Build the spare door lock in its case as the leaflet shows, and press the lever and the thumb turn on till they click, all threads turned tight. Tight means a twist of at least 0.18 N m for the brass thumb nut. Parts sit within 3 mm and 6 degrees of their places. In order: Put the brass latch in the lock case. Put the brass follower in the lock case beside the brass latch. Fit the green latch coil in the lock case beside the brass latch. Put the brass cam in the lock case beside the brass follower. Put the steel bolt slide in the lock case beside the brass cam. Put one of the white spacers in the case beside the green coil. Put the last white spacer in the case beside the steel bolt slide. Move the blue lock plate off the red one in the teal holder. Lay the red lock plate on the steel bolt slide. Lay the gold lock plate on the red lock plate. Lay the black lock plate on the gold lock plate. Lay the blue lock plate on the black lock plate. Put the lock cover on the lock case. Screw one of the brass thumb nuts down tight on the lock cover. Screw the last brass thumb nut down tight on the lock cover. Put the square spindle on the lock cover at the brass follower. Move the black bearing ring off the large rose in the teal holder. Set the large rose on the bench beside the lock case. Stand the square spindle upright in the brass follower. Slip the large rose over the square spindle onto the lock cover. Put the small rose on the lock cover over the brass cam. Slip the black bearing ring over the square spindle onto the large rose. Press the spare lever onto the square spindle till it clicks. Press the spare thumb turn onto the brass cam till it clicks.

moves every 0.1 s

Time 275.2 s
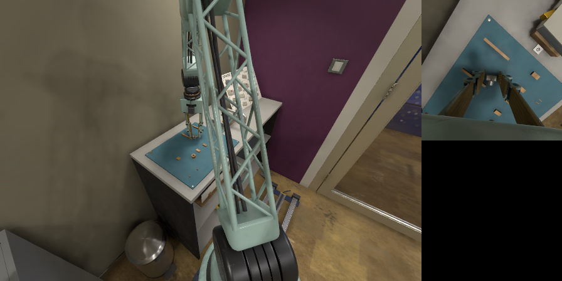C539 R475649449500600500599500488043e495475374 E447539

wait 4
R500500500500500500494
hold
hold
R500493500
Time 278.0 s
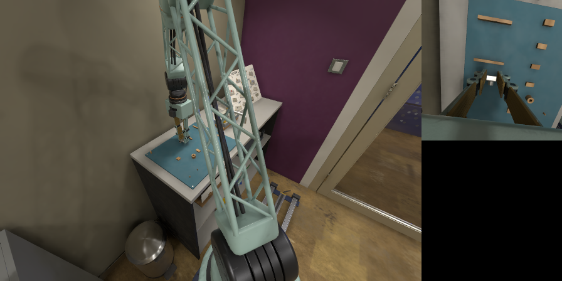C539 R459648436500600500580500440033e485472366 E447539

R500506500
R500505500
R500500500
hold
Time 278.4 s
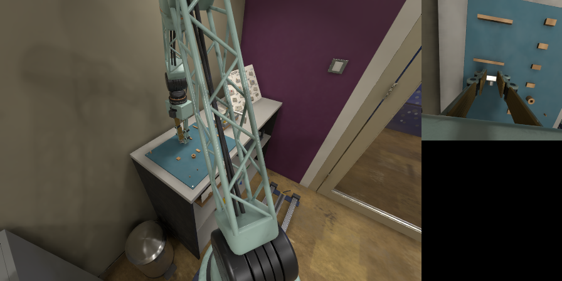C539 R459649436500600500580500440033e485472367 E447539

hold
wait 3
R500500500500500500522
hold
hold
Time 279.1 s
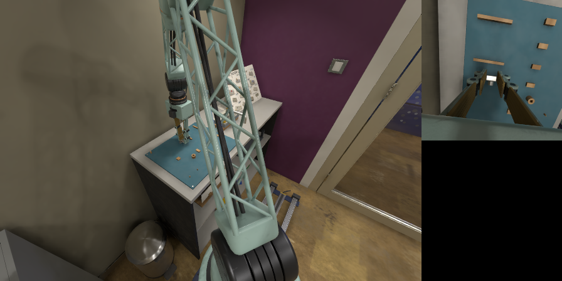C539 R459649436500600500580500440033e485472367 E447539

hold
hold
hold
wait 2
R500498500
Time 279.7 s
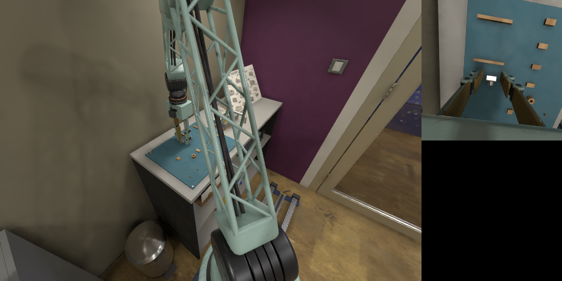C539 R459649436500600500580500440055e485472367 E447539

R500492500498500501500
R502487501494500504500
R504488505486500510500
R505491508479500516500
